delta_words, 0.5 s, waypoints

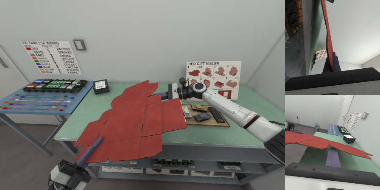R 30 367 442, -92 35 19, 17 -11 98, 0. L -184 434 231, 54 -22 81, -46 -89 6, 3. Base. Head 2 38. Camera 531, 0 61 79, 100 0 0

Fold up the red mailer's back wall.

R left 15 up 21 away 6 tipnear 10 ccw 4 tipleft 6 L right 5 down 11 tipnear 10 cw 5 tipleft 4 close 3 B500500500
